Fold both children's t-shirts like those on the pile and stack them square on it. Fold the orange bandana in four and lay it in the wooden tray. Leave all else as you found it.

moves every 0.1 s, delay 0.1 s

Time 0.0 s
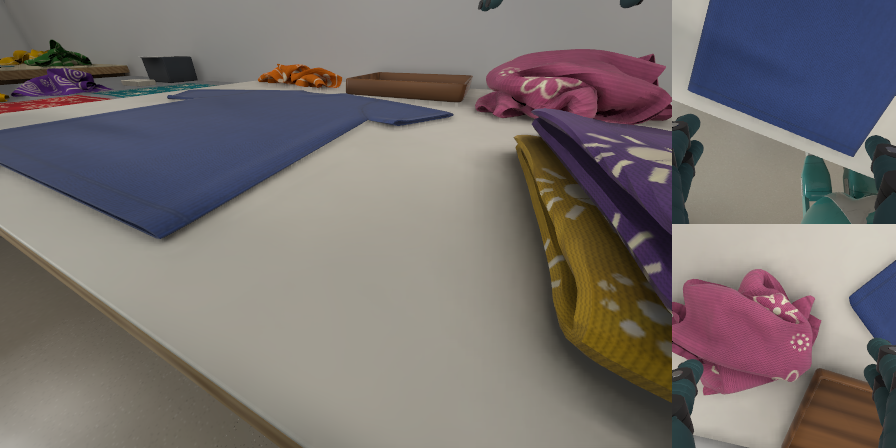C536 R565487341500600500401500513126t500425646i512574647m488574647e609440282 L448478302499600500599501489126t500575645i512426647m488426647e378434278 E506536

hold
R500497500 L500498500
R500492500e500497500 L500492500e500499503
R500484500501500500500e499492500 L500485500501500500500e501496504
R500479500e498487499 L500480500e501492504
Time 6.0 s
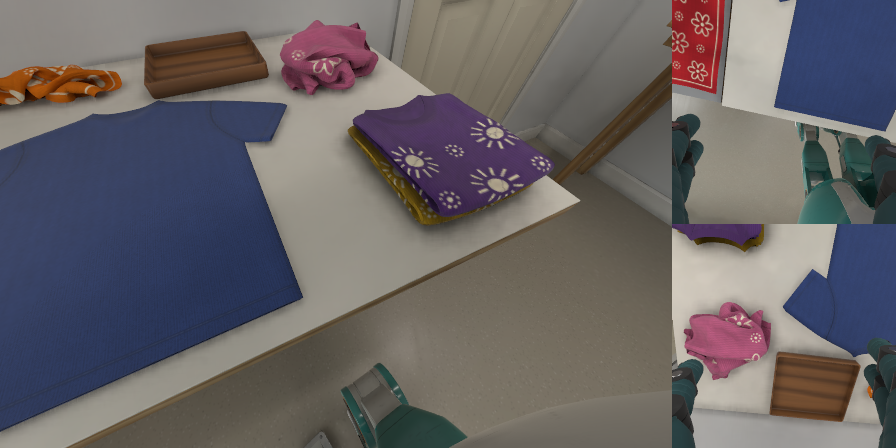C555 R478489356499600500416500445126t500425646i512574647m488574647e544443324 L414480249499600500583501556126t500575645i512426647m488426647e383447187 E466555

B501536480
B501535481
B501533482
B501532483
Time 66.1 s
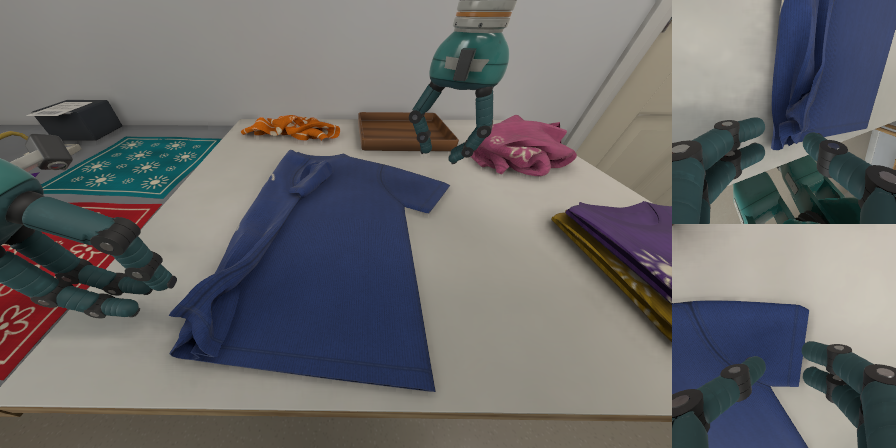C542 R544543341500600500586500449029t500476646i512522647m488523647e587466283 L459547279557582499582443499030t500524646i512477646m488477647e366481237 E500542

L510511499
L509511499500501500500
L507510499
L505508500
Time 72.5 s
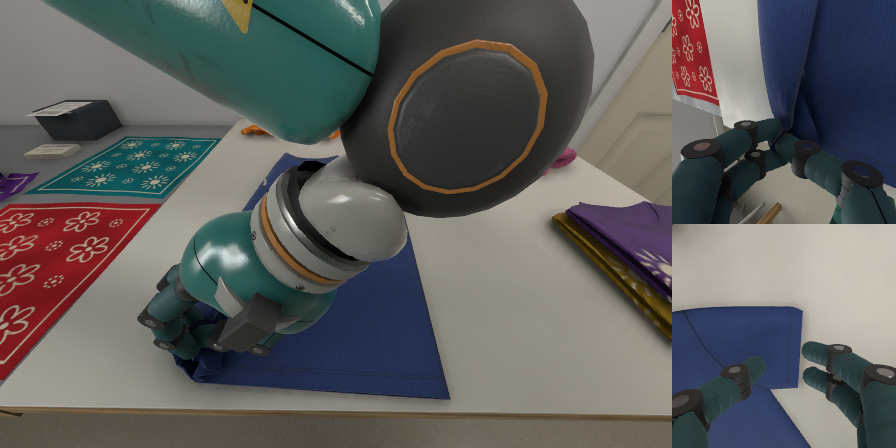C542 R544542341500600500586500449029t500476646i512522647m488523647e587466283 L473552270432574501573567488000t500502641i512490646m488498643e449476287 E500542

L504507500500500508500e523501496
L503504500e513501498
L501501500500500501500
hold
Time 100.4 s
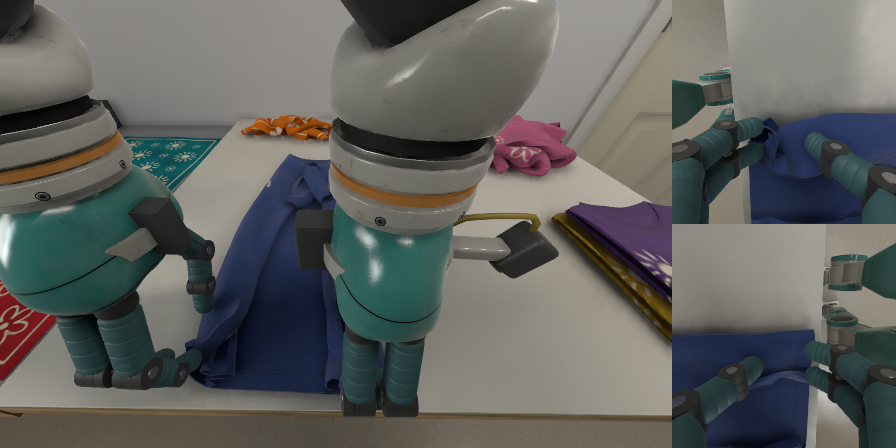C542 R506553270498600496499496400033t500474646i512525647m488524647e578474285 L470553273501600497505503600033t500525645i512476647m488476647e399472276 E500542

L502501500
hold
hold
R500502500500500499500 L502501500
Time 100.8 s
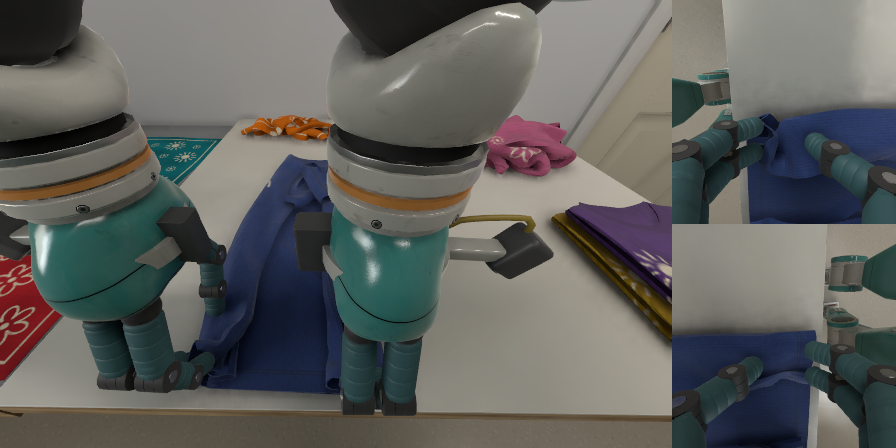C542 R506554270498600496499496400033t500474646i512525647m488524647e578474285 L471554273500600497505503600033t500525645i512476647m488476647e400472277 E500542

R500504500 L505502500
R500506500500500499500 L505504500
R500506500500500499500 L504506500
R499507500 L502507500
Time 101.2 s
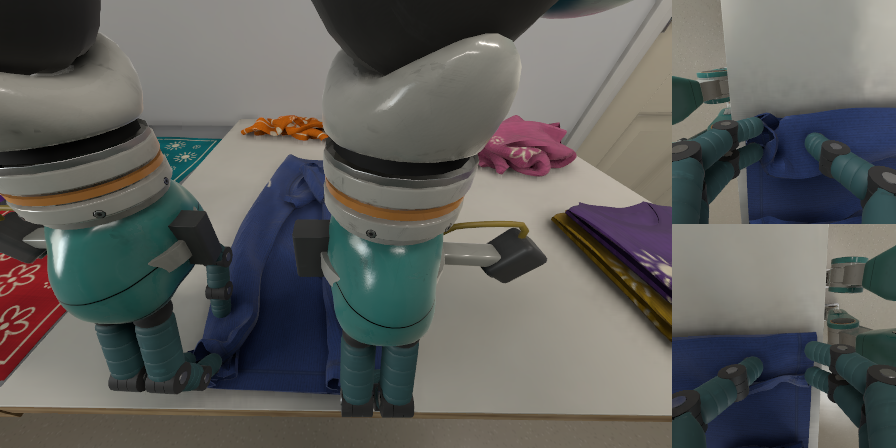C542 R506555270499600496499496400033t500474646i512525647m488524647e577475285 L473554273500600497505503600033t500525645i512476647m488476647e401473277 E500542

R500507500 L500507500
R500505500 L500507500
R500504500 L500506500t500501500
R500503500 Lm500499500
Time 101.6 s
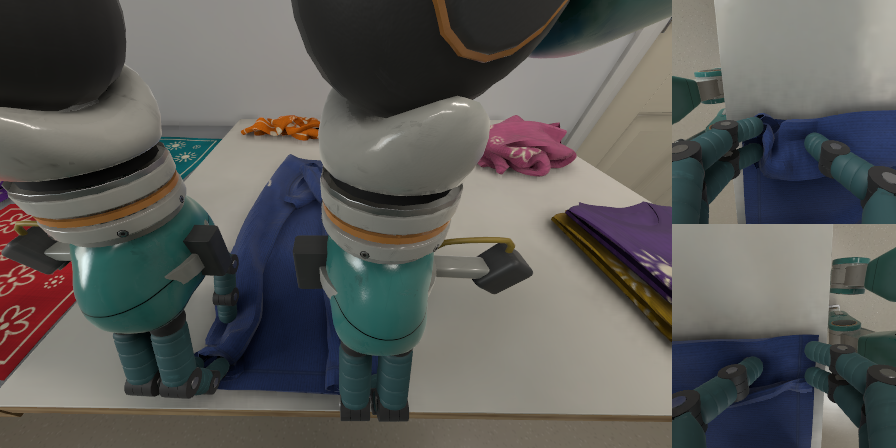C542 R506558270500600496499496400033t500474646i512525647m488524647e576477285 L473557273500600497505503600033t500525645i512475647m488476647e402475277 E500542

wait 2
Rt500502499i500498499m500497499 Lt500499500i500503499m500501500
Rt500506499i500495499m500495499 Lt500493498i500507498m500506499
Rt500509498i500493498m500492498 Lt500487497i500511497m500510498
Rt500510497i500492498m500492498 Lt500486496i500511497m500511497
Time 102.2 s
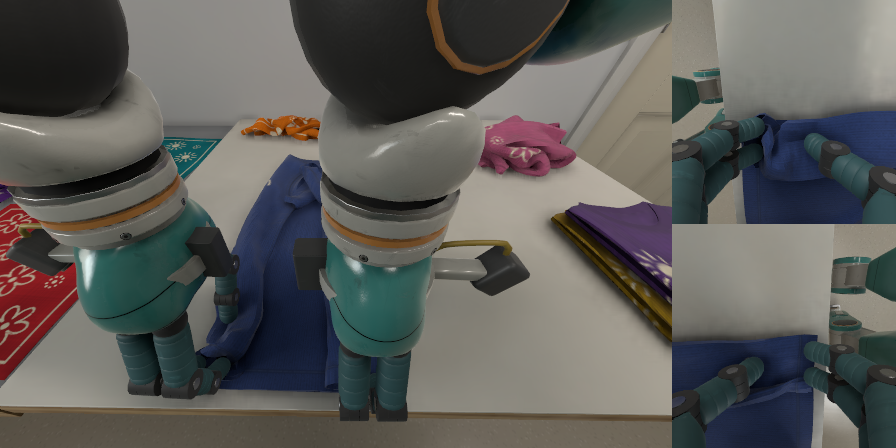C542 R506558270500600496499496400028t500477645i512522646m488522646e576477285 L473557273500600498505502600027t500522644i512479646m488478646e402476277 E500542

Rt500513496i500490497m500489497 Lt500484494i500512496m500513496
Rt500508498i500493499m500493499 Lt500491497i500508498m500509498
R500500501t500506499i500494499m500494499 Lt500496500i500504500m500505500
Rt500501500i500497500m500497500 L500501500t500501502i500500501m500501501
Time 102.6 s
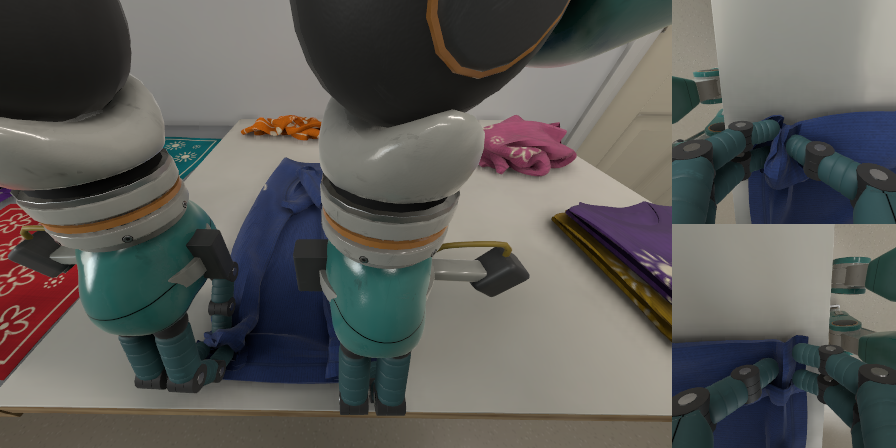C542 R506559270500600496499496400008t500488641i512513644m488513644e576477285 L473558273500600497505503600004t500509640i512489643m488488643e402476277 E500542

Rt500500501i500499501m500499500 L500501501t500502502i500500501m500501501
R500501501t500498502i500501501m500500501 Lt500503502i500499501m500500501
Rt500497502i500502501m500501501 Lt500504502i500498501m500499501
Rm500501501 Lt500504502i500498501m500498501
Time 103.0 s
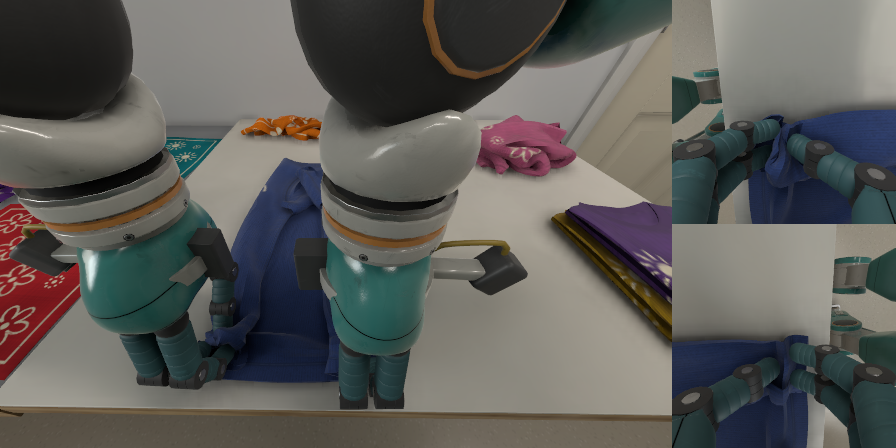C542 R506559271500600496499496400009t500487643i512513645m488512645e576477285 L473558273500600497505503600008t500512643i512488645m488487645e402476277 E500542

Rt500498501i500501501m500501501 Lt500504502i500498501m500498501
Rt500497501i500501501m500502501 Li500498501
Rt500496502i500503501m500503501 Lt500505503i500497502m500496502
Rt500501500i500499500m500499500 Lt500499500i500502500m500501500
Rt500506499i500496499m500496499 L499503501t500492497i500508497m500506498
Rt500509497i500493498m500493498 Lt500488495i500511496m500510497
Lt500491497i500508497m500508498
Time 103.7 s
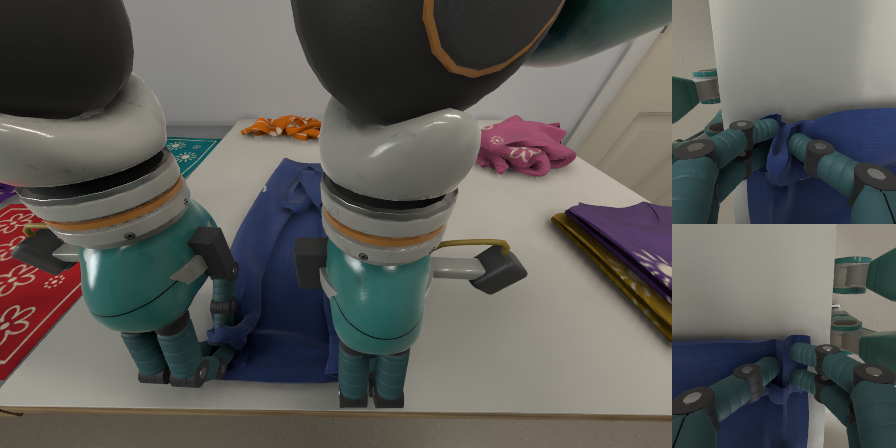C542 R506559271500600496499496400006t500489643i512512645m488512645e576477285 L473558273500600497505503600005t500510642i512489645m488488644e402476277 E500542

Rt500506498i500495499m500494499 Lt500492497i500507498m500508498
L500502500t500491496i500508497m500509497
R500501501t500508497i500494498m500493498 Lt500488495i500510496m500511496
Rt500512495i500490496m500489496 Lt500485493i500512495m500513495
Rm500490496 Li500512495m500513495
Rt500514493i500489495m500488495 Lt500484491i500514494m500515494
Rt500517491i500486494m500486494 Lt500482490i500516493m500517493
Rt500520489i500484493m500483492
R500501501t500522487i500482492m500482491 L500503501t500481489i500516492
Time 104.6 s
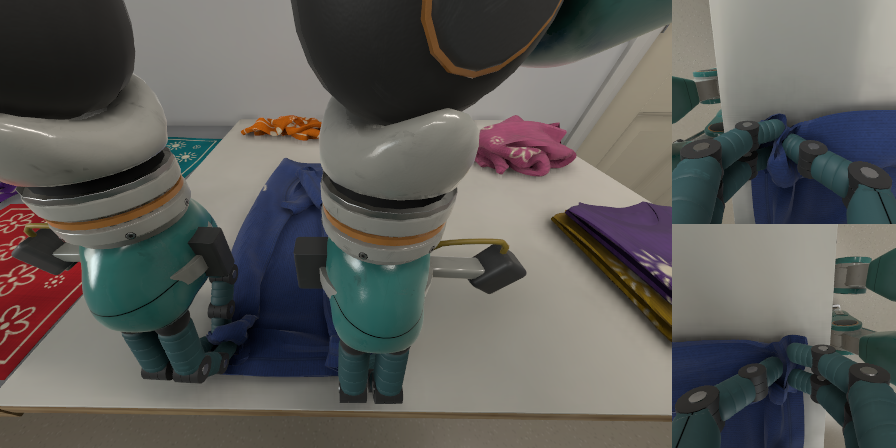C542 R506559271500600496499496400001t500491643i512509645m488509645e576477285 L474558273500600497505503600000t500506642i512492644m488491644e402476278 E500542

Rm500481491 Li500517492m500517492
Rt500522487
Ri500482491
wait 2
R500498501 L499499501
R500494501 L499496501
R500491501e499490502 L500493501
R500490501 L500491501
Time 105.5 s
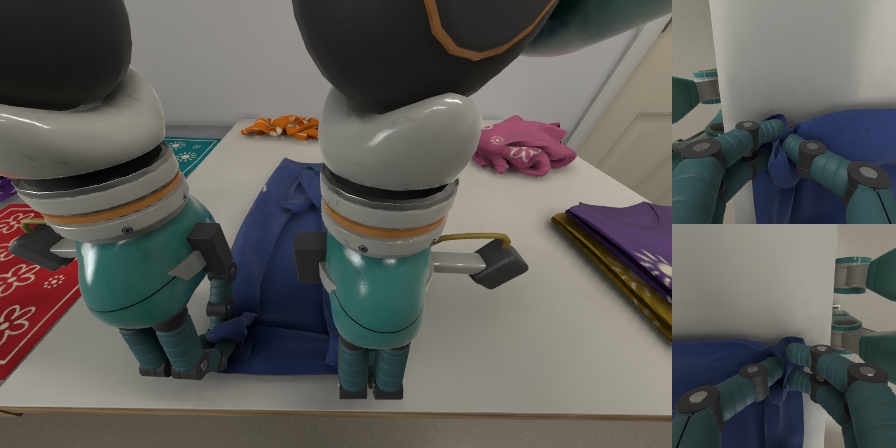C542 R506557271500600496499496400000t500491643i512509645m488509645e577476285 L473557273500600497505503600000t500506642i512493644m488492644e402475277 E500542

R500490501t500522487 L500491501
R500492501 L500492501
R500496500 L500496501
R500499500
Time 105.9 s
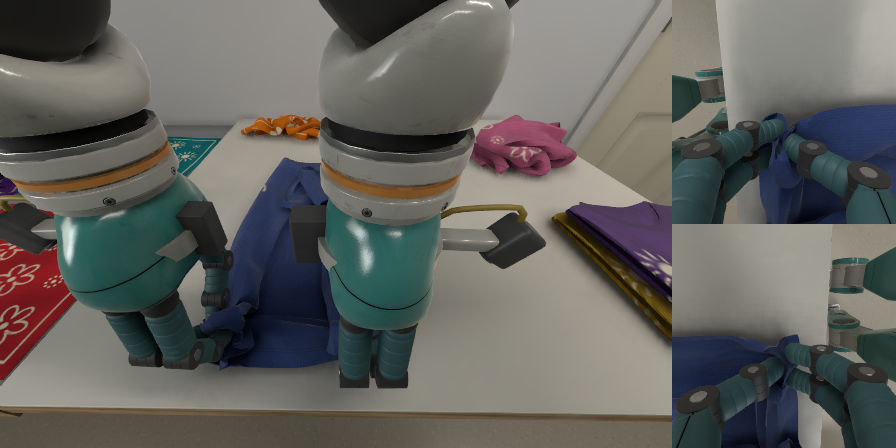C542 R506553272500600496499496400000t500492643i512508645m488508645e577472285 L473553274500600497505503600000t500506642i512493645m488492644e401473278 E500542

hold
hold
R500495503 L501495502
R501489506 L501489505
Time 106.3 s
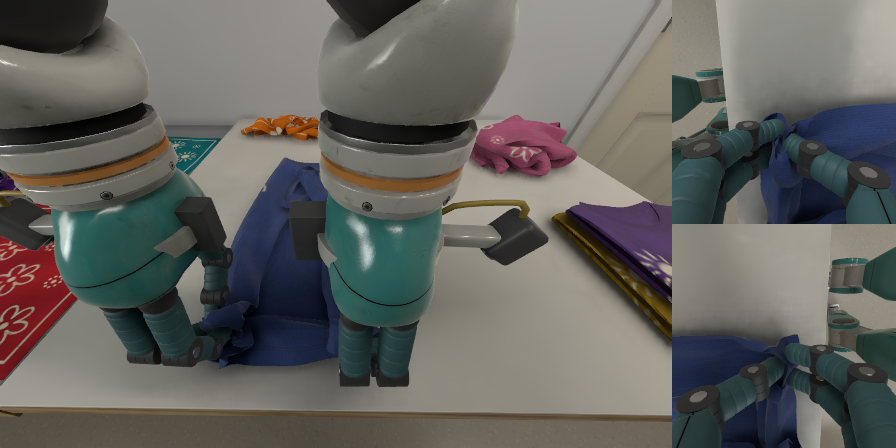C542 R506552272500600496499496400000t500492643i512508645m488509645e577472285 L473553274500600497505503600000t500506642i512493645m488492644e401473278 E500542

R501487507501500500500 L500487508501500499500
R500488507501500501500 L500487508
R500487508 L500487508
R501486508501500501500 L501487509500500499500
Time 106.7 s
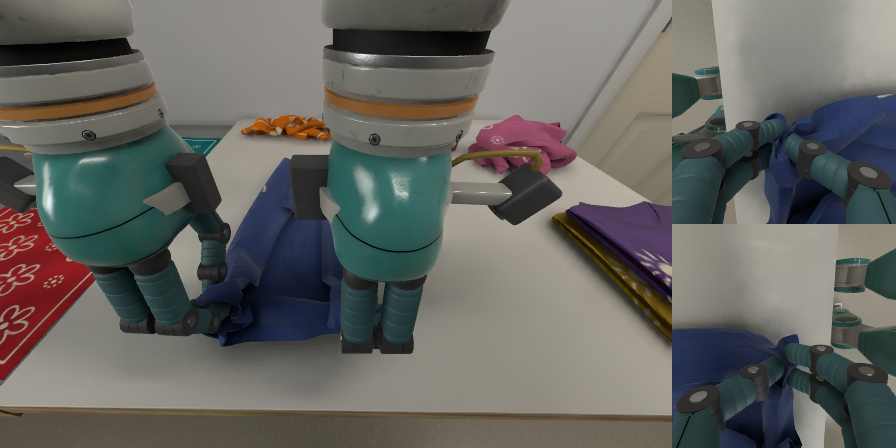C542 R506547275499600497499497400000t500492643i512508645m488508645e578469285 L473547277501600498505502600000t500506642i512493645m488492644e400469277 E500542

R501487509 L501487510501500499500e499488499
R500487510 L500487510501500499500
R500486512501500501500 L500487511
R500487512 L500487512500500499500
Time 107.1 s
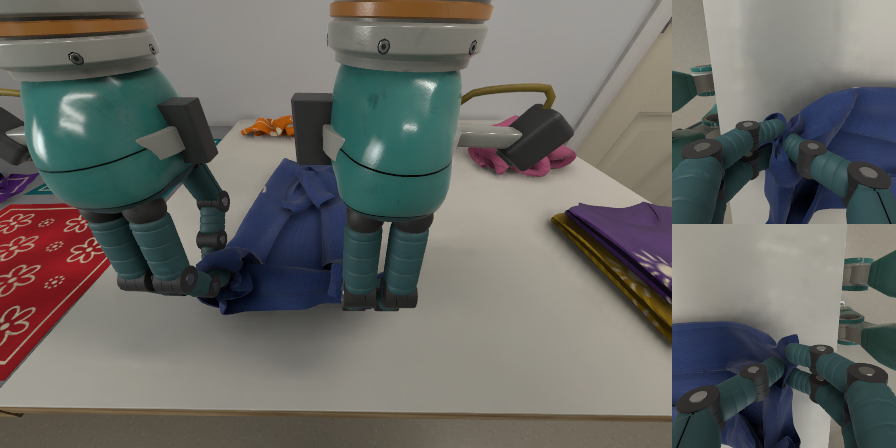C542 R507541279498600498499498400000t500492643i512508645m488508645e580465285 L474541281502600499505501600000t500506642i512493645m488492644e400465277 E500542

R501487514501500501500 L501486515501500499500
R501487516 L501487515
R501486517 L500487517
R500485519501500500500 L500485519500500499500
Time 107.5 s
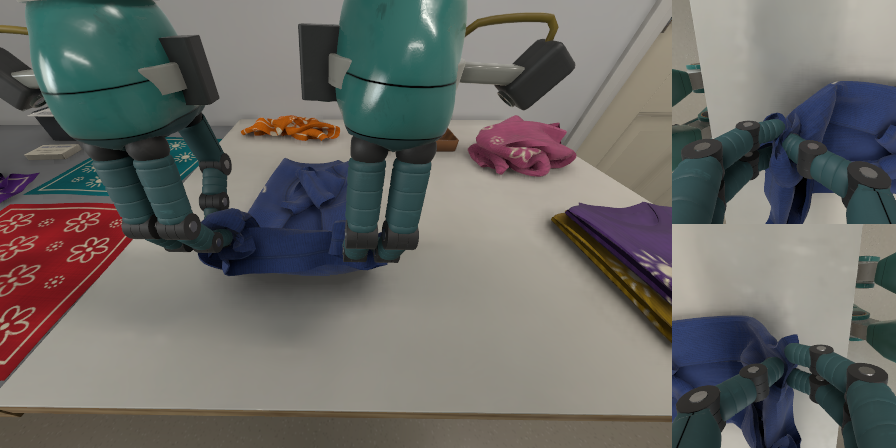C542 R507535286497600499499499400000t500492643i512508645m488508645e582461284 L474535288503600500505500600000t500506642i512493644m488492644e399461277 E500542

R500485522 L501485522
R501485524500500501500 L501485524
R501486526 L501485525
R501486527 L501486526501500500500
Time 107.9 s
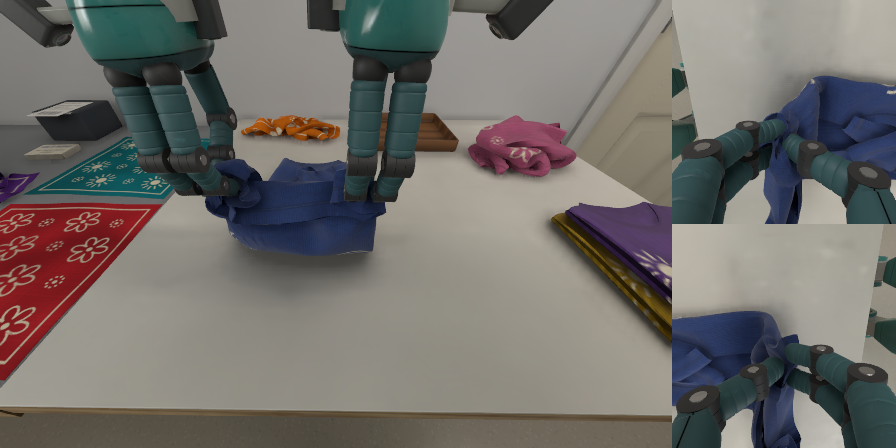C542 R508527297496600500499500400000t500492643i512508645m488508645e582457284 L475527299504600499505500600000t500506642i512493644m488492644e401458277 E500542

R500488528 L501488528
R500491528 L500490529
R501494528501501501500 L500494528501500499500
R501497529502501501500 L501498528
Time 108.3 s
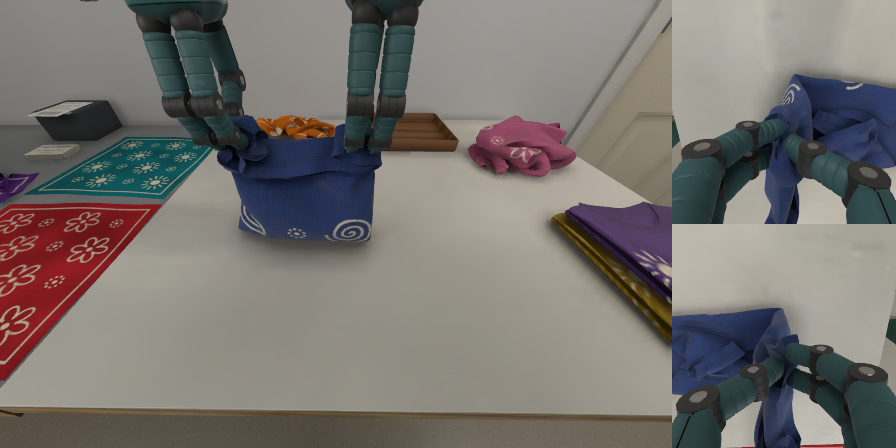C542 R508523308495600500499500400000t500492643i512508645m488508645e581456284 L475523310505600500505500600000t500506642i512493644m488493644e404457279 E500542

R501501529503500500500 L501501529502499500500
R501504529504500500500 L501504529503499500500
R501506529505500500500 L500506529504500500500
R501507529505500500500 L500508528504500500500
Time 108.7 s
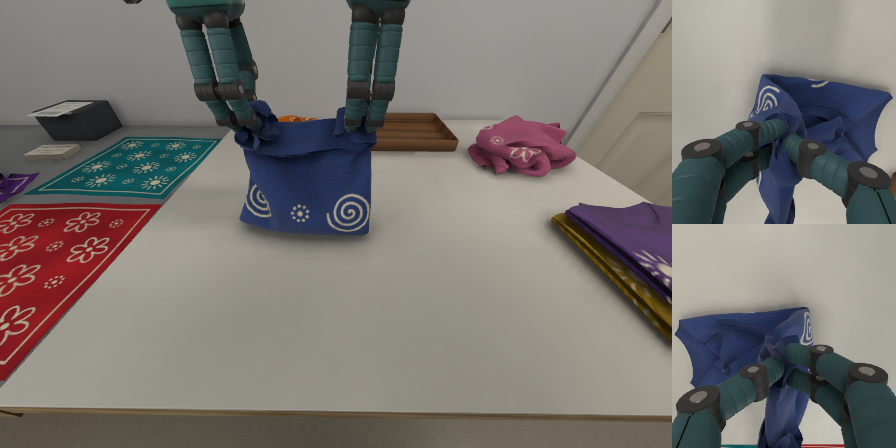C542 R509524323495600505498505400000t500492643i512508645m488508645e577458285 L476525324506600503505496600000t500506642i512493644m488493644e410459282 E500542

R500509527504500500500 L500509528503500500500
R501511526504500500500 L500510527503500501500e514504506
R501511525504500500500 L501511525504500501500e514504506
R501511524504500500500 L501510524504500500500
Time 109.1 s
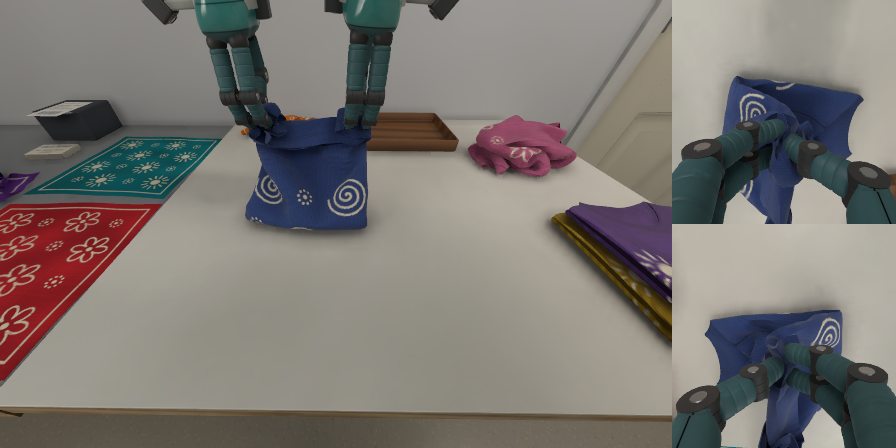C542 R509528335495599510499510401000t500492643i512508645m488508645e573461286 L476529336505600508505492600000t500506642i512493644m488493644e416461284 E500542

R501510521504500500500 L500510521504500500500
R501510519505501500500 L500511519504500500500
R500511517505501500500 L500511517504500500500
R500512516505500500500i500483492 L501511516504500500500
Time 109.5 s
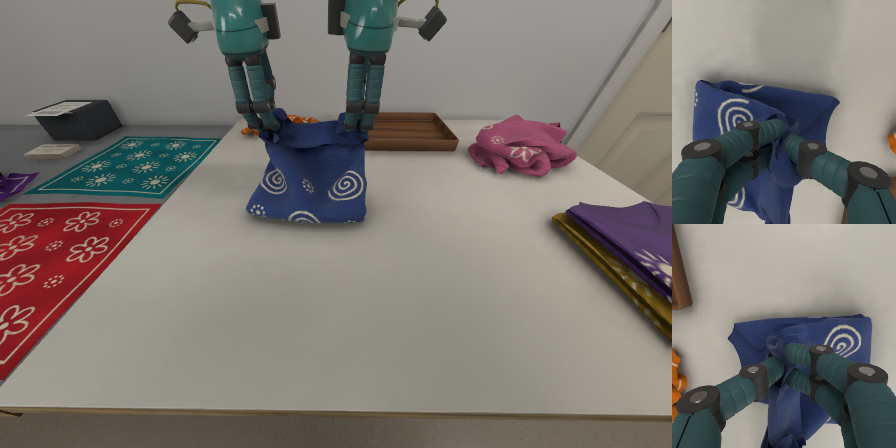C542 R510533344495598517498517401000t500492643i512508645m488508645e569464287 L477534345506599513505487599000t500506642i512493644m488493644e421465286 E500542

R501513515505500500500 L500512515505500500500
R500514513505500500500 L501513513505500500500
R501514512504500500500 L500513512504500500500
R501513511504500501500 L500513511503500500500
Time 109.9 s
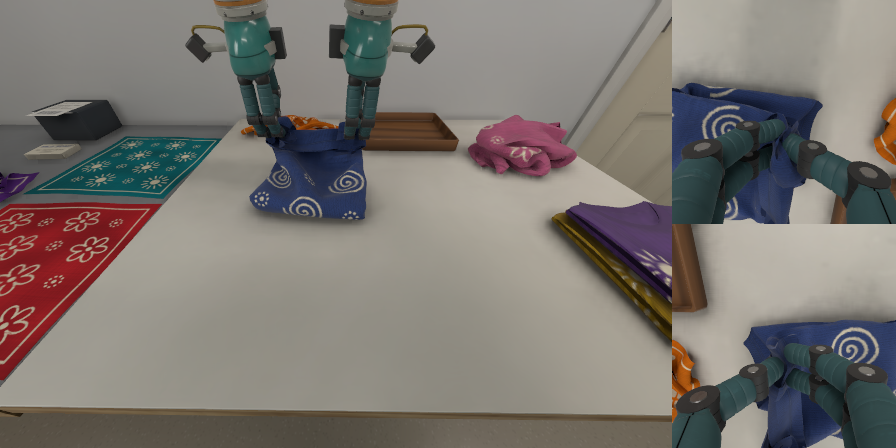C542 R510538349496597523498523403000t500492643i512508645m488508645e567467287 L477538351506598519504481598000t500506642i512493644m488493644e423467286 E500542

R500514511504500501500 L500513511504500500500
R500514510504500500500 L500513510504500500500
R500513509504500500500 L500513508503500500500
R500513508503501500500 L500513508503500500500
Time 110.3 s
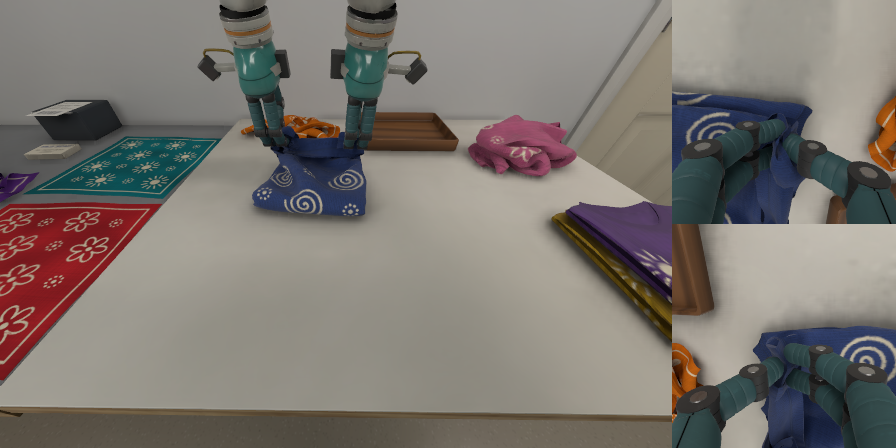C542 R510544354495596528498528404000t500492643i512508645m488508645e565471287 L477544356506597523504476597000t500506642i512493644m488493644e426471287 E500542

R501514508503500500500 L500513508503500500500
R501512508503500500500 L501512507503500500500
R500507504502500500500 L500507505
hold
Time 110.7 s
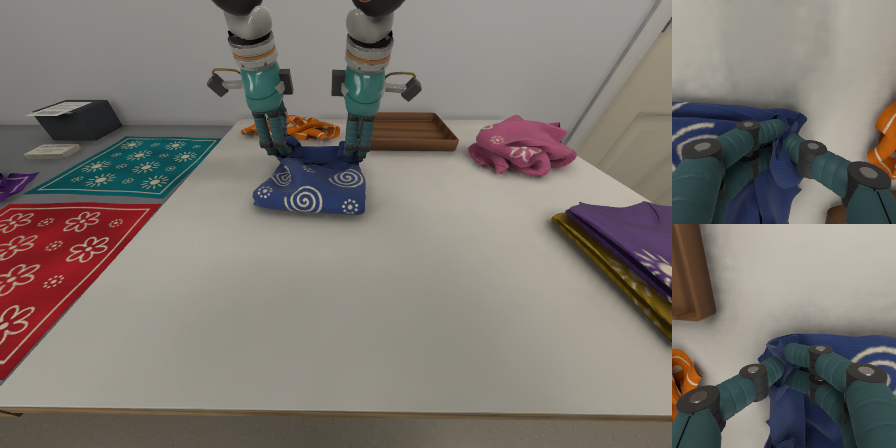C542 R510550357495595532498532405000t500492643i512508645m488508645e563475287 L478550359506596527504473596000t500506642i512493644m488493644e428475287 E500542

Rm500482491 L500500500
hold
hold
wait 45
R500501499 L500501497
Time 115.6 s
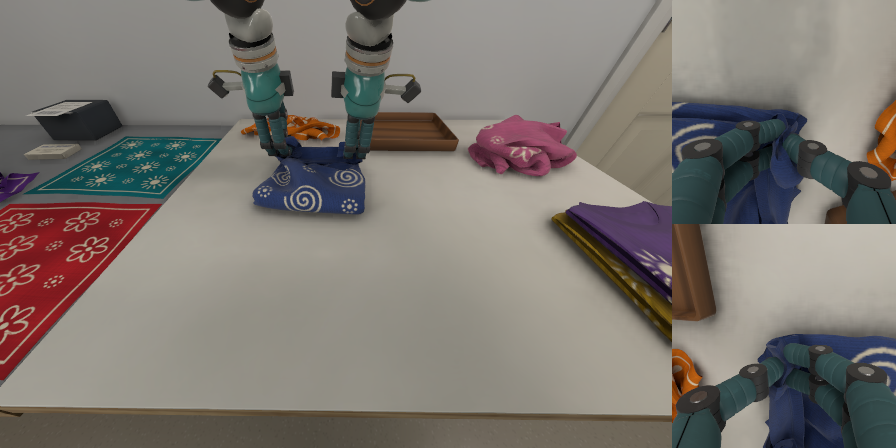C542 R510550357495594532498532405000t500492643i512508645m488508645e563475287 L478550359506596527504472596000t500506642i512493644m488493644e428475287 E500542

R500502498499500500500 L500501495499500500500
R500502498 L499502493
R499502497499500500500 L499502492499500500500
R499503496499500500500 L499502491498500500500
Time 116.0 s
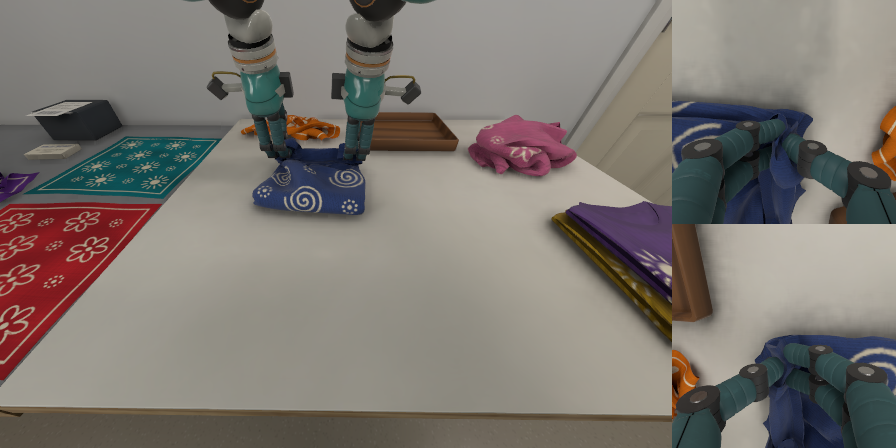C542 R510550357495595532498532405000t500492643i512508645m488508645e563475287 L478550357506596527504473596000t500506642i512493644m488493644e427475286 E500542

R499503497498500500500 L499502491
R500502498 L500502492499500500500
R499501498 L499502494499500500500
hold
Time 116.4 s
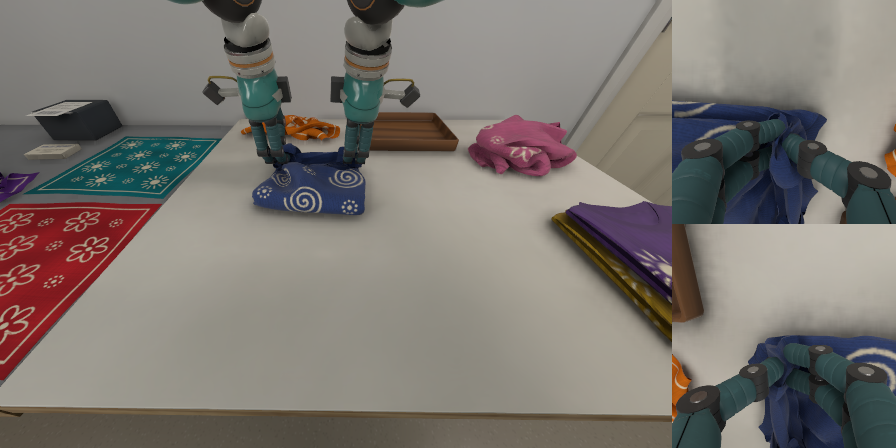C542 R510551355495595529498529404000t500492643i512508645m488508645e563476287 L477551353506597525504475597000t500506642i512493644m488493644e424475286 E500542

hold
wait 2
R500499500t500518490i500487494m500485493 L500499500t500484491i500514493m500513494
R500499500501500500500t500517491i500488495m500487494 L500499500501500500500t500485492i500513494m500512495
R500498500502500500500t500512495i500492497m500491497 L500498500t500490496i500509497m500508497
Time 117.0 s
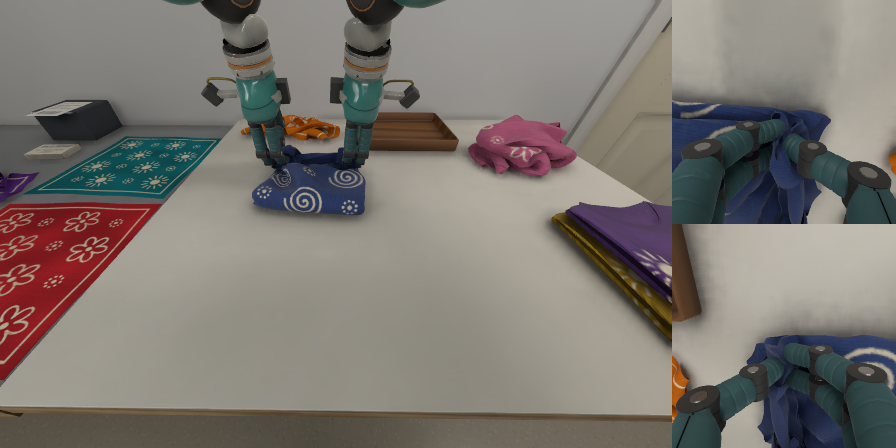C542 R510551355495595529498529404000t500492643i512508645m488508645e563476287 L477551353506597524504476597000t500506642i512493644m488493644e424475286 E500542

Rt500501499i500501500m500500499 L500498500501500500500t500501500i500499500m500499500
R500498500501500500500t500493502i500506502m500506502 L500498501502500500500t500509503i500493502m500493502
R500499500502500500500t500492502i500508502m500508501 L500499501t500511503i500491502m500491502
R500499500t500489502i500510502m500510502 L500499501501500500500t500512503i500490502m500490502
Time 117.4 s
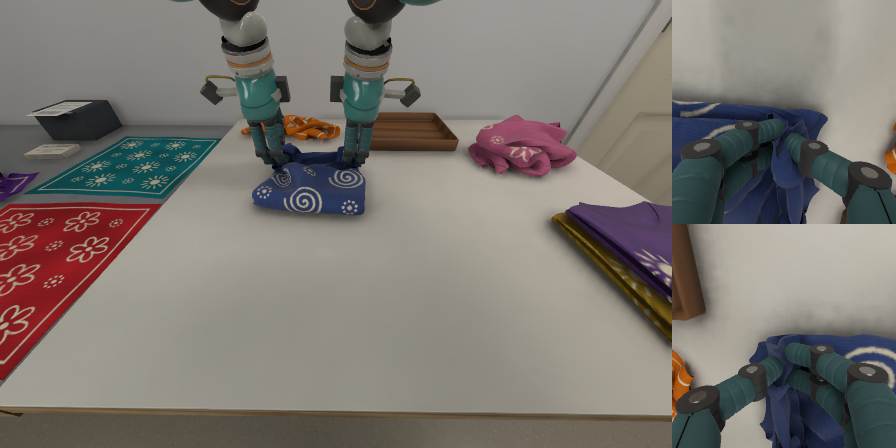C542 R510551355495595532498532405003t500490644i512510645m488510645e564475287 L477550353506596526504473596001t500509643i512491645m488491645e423474286 E500542

R500499501501500500500t500494501i500506501m500505501 L500498501501500500500t500507501i500494501m500494501
R500499501502500500500t500495500i500505500m500505500 L500498501501500500500t500504500i500495500m500495500
R499499501 L500499501502500500500t500503500i500496500
R499499501501500500500t500497500i500504500m500504500 Lt500503500i500496500m500496500
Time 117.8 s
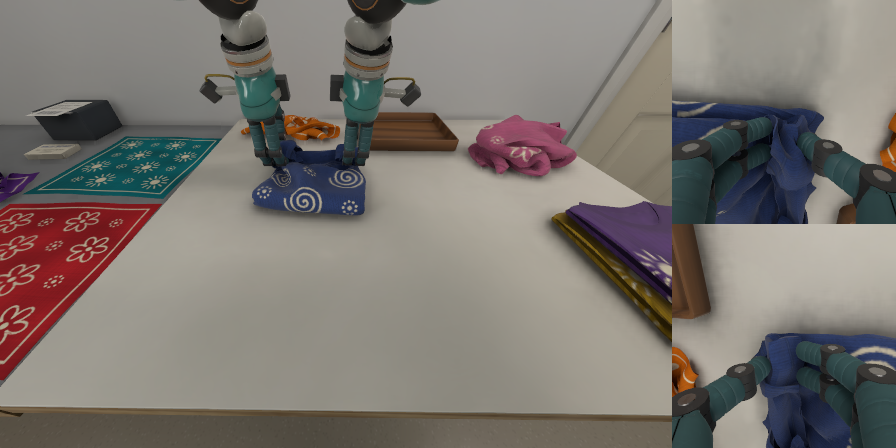C542 R510550355495594534498534406021t500480646i512518647m488518647e565474287 L477550353506596528504472596021t500520646i512482647m488482647e422474286 E500542

R500499501502500500500t500497500m500503500 L500500501501500500500t500504500i500496500m500496500
R500500501t500496500i500504500m500504500 L500500501501500500500t500504500i500496500m500496500
R500500501502500500500 L500500502501500500500m500496500
R500500502502500500500t500497500i500503500m500503500 L500500503502500500500t500502500
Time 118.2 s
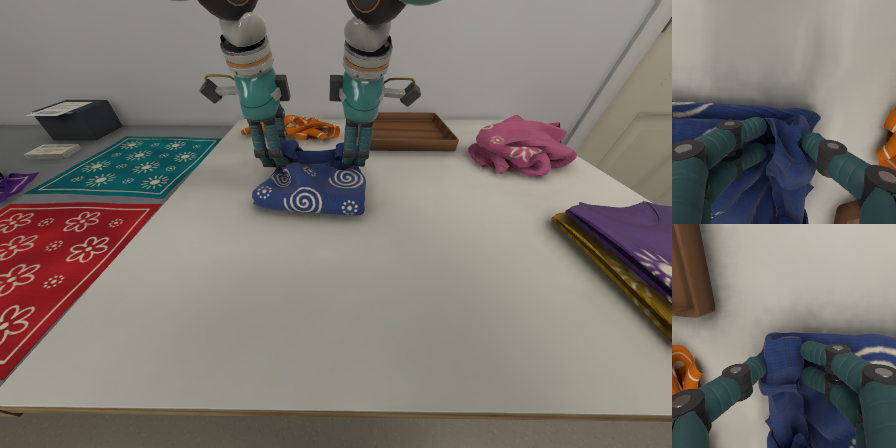C542 R510550356495593536498536407028t500477646i512522647m488522647e565474287 L477550354506595530504470595029t500524645i512477647m488478646e422474286 E500542

R500500503503500500500 L501500503504500500500
R500501505504500500500e499497500 L500500505505500500500
R500501507504500500500 L500500507504500500500
R499500509504501500500 L500500509504500500500
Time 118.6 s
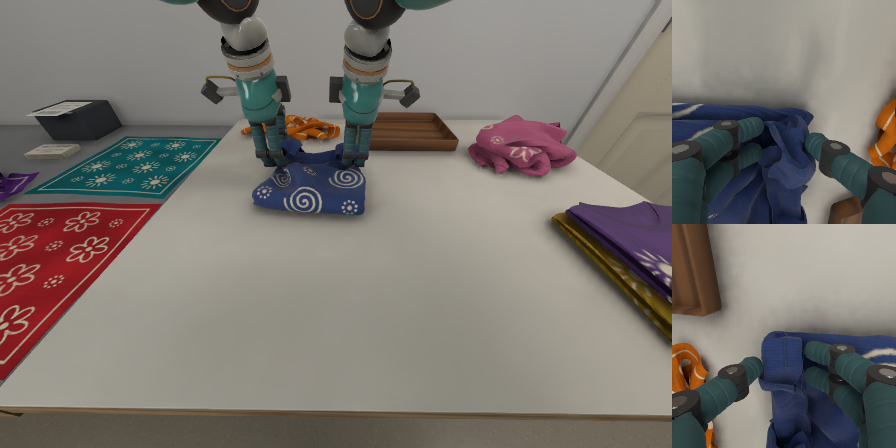C542 R510550357495591541498541409034t500474646i512524647m488525647e566474287 L477550356506594535504465594033t500526646i512476647m488475647e421474285 E500542

R499501509504501500500 L500501510505500500500
R500501510504500500500 L500501511505500500500
R500501510504500500500 L500501511504500500500
R500502509504500500500 L500501510504500500500
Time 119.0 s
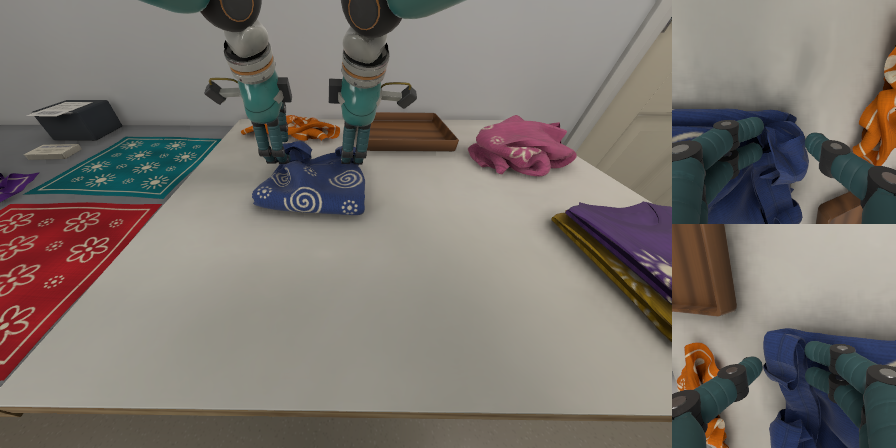C542 R510550362496589546498546411034t500474646i512525647m488525647e564474287 L477550360506591541504459591033t500526646i512476647m488475647e423475285 E500542

R500502508504500500500 L501501509504500500500
R500501508504500500500 L501501509503500500500
R499501508503500500500 L501501509503500500500
R499502508502500500500 L500501509
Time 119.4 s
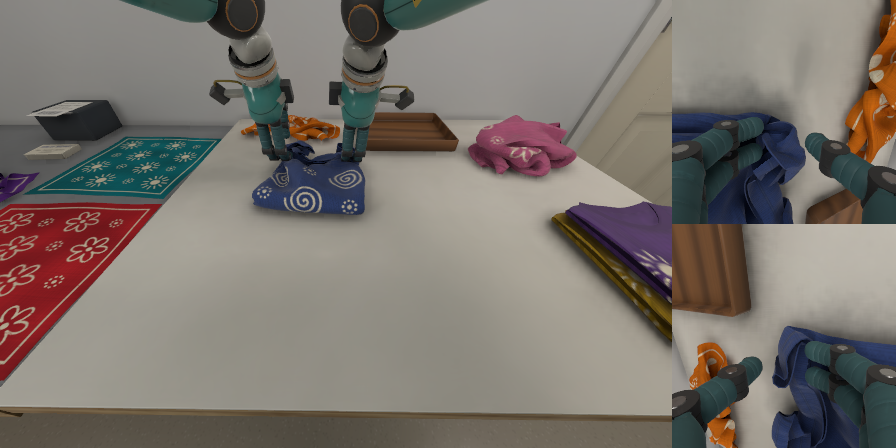C542 R510551366496586551498551414034t500474646i512525647m488525647e562476286 L477550364506589546504454589033t500526646i512476647m488475647e425476286 E500542

R499503507503500500500 L500502508502500500500
R500503507503500500500 L500503508503500500500
R500502506503500500500 L500503507
R500501504 L500501505
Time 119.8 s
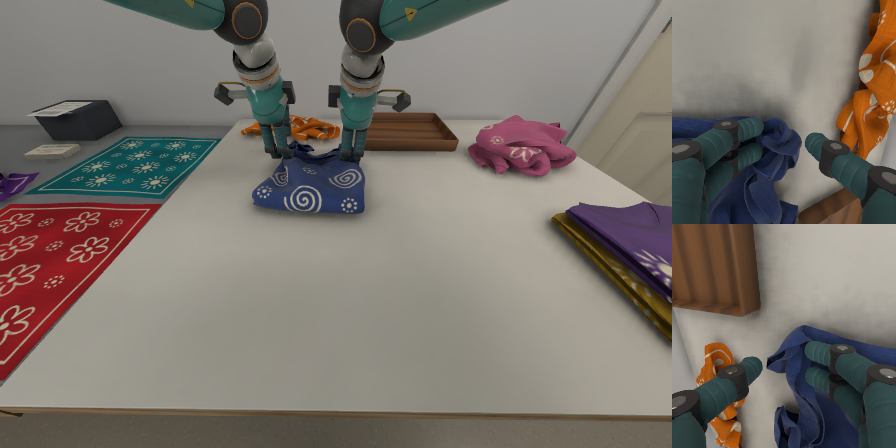C542 R509552369496583555498555416034t500474646i512525647m488525647e560478286 L478551369506587549503450587033t500526646i512476647m488475647e427478286 E500542

hold
hold
hold
hold
Lm500501500
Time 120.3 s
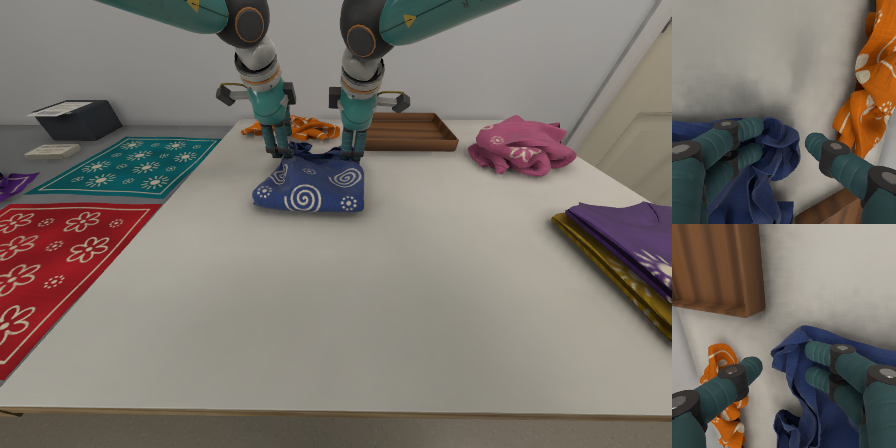C542 R509552370496583556498556417034t500474646i512525647m488525647e560478286 L478551369506587549503450587033t500526646i512476647m488475647e428478286 E500542

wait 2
R500492498498500500500 L499494498499500500500
R501479495495500500500 L498484495497500500500
R502469490492500500500 L496475491495500500500
R504470485490499501500 L494471488493500500500
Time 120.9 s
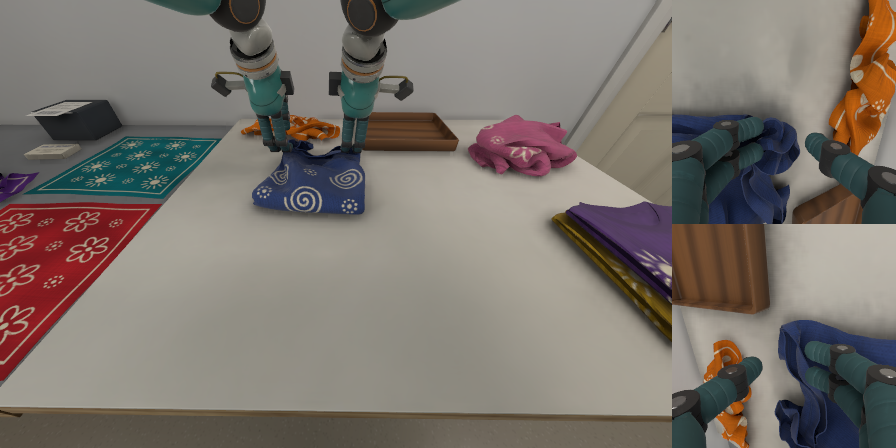C542 R510546368496585552498552414034t500474646i512525647m488525647e561475287 L477546368506588547503453588033t500526646i512476647m488476647e426476286 E500542

R506472478489499502500 L493468484491500500500m500499500
R508472471488499502500 L492466480488500500500
R510472463487499503500 L490465477486500500500
R513475456487499503500 L489466474486500500500
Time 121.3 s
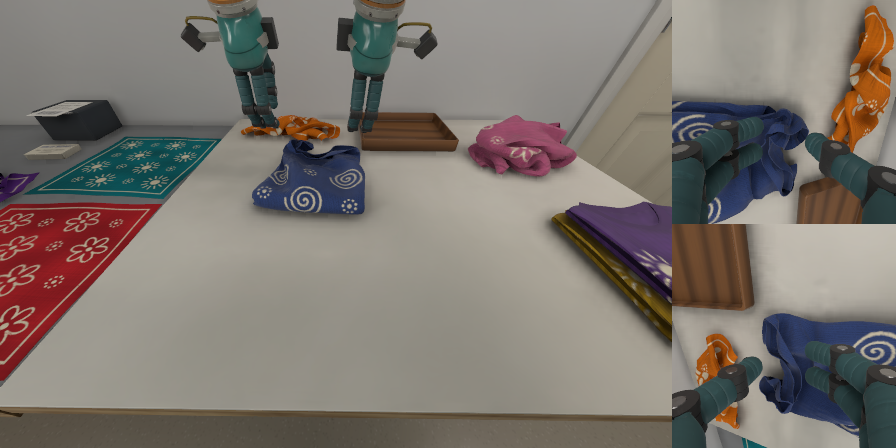C542 R513532354492594534497534406034t500474646i512525647m488525647e573464286 L473530358506595531504469595033t500526646i512476647m488475647e419464285 E500542

R515481454488499503500 L489469473487500500500
R515487454489499502500 L489473474489500500500
R514493456490500502500 L489479476490500500500
R512496460491500502500 L490483478491500500500
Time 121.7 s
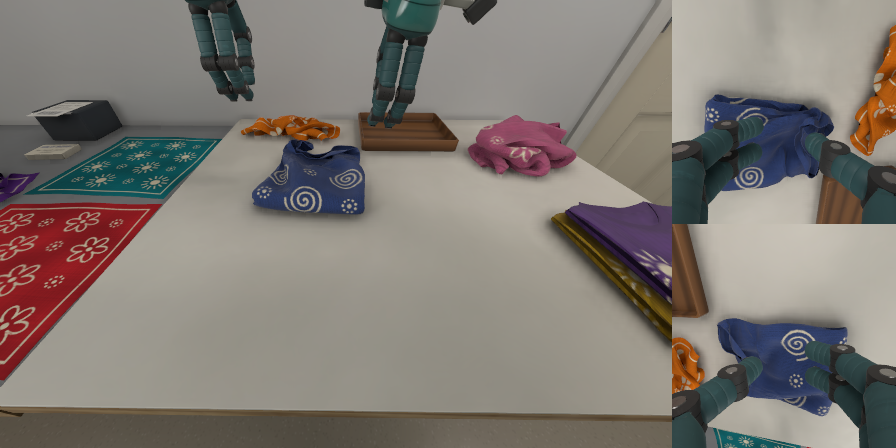C542 R518526336488597521498521402034t500474646i512525647m488525647e584459283 L468519348505599516505484599034t500526646i512476647m488475647e415458284 E500542

R509499472494500501500 L494490485494500500500
R504500489 L498496494
L500500499499500500500
L500500501
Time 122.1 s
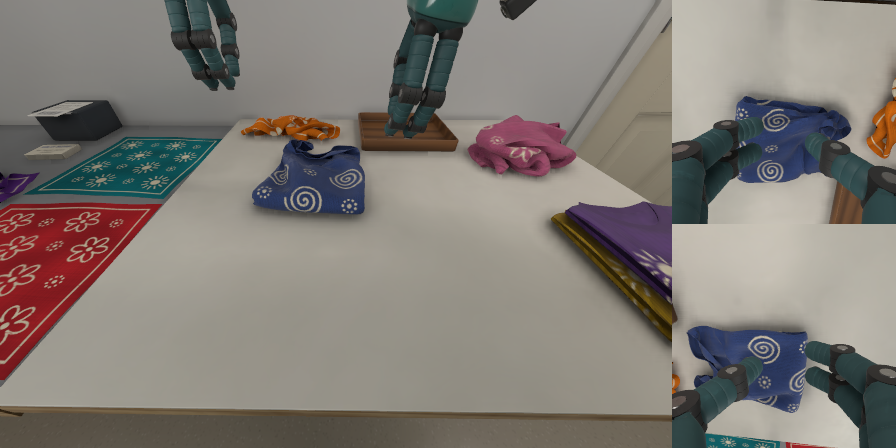C542 R521525327487598515497514401034t500474646i512525647m488525647e592458280 L466515342505599509505491599034t500526646i512476647m488475647e411455282 E500542

R499500500
R493502496i500501500m500501500e495497502 L495499496500502500500
R483507492502501499500 L488498489499506500500e485494493
R473513489504501497500t500498500i500502500m500502500 L480497482498510500500
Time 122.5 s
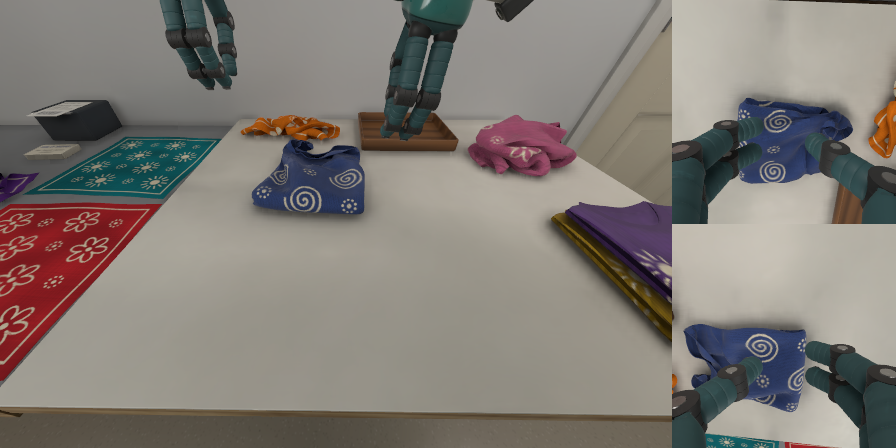C542 R519526326487598515497514401034t500474646i512525647m488525647e591457280 L464515341505600508507491599034t500526646i512476647m488475647e410455282 E500542

R467518488505501497500t500500499i500500499m500500499 L475495478498513500500
R466522490506502497500t500497500i500503500m500503500 L471495474498514501500
R465526492507503496500 L469495472498516501500
R468529495508503496500 L469495472497516500500
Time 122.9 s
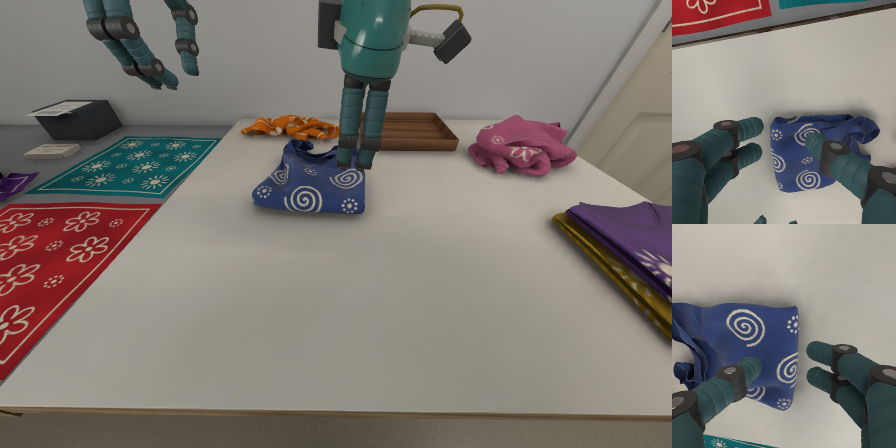C542 R505534321492597523496523403037t500472645i512527647m488527647e580460285 L453513331506600505527494596034t500526646i512476647m488475647e398452275 E500542

R472529499508503496500i500501500 L471495474497515500500
R478528502508502497500 L475496477498513501500
R483525503507502497500 L480496481498510501500
R490517503505502498500 L487497488499507500500
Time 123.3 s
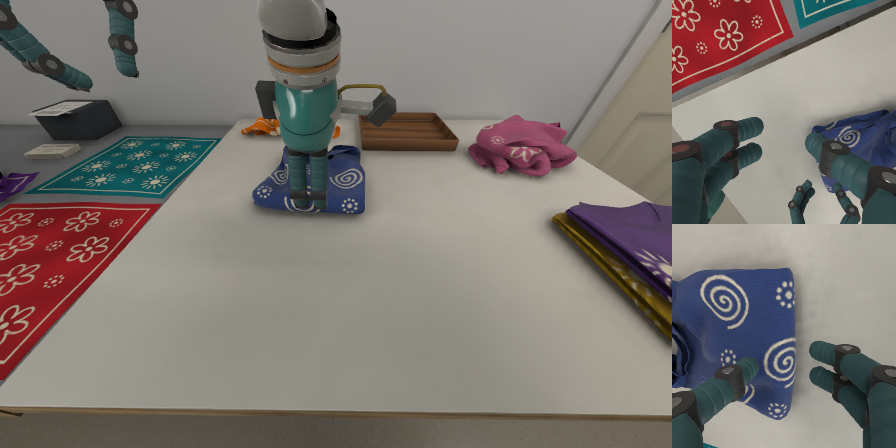C542 R493547322499594534494534406040t500471646i512528647m488528647e564467287 L440511320506600501547496588034t500526646i512476647m488475647e386451266 E500542

R496507502 L494499495499503500500
hold
hold
hold
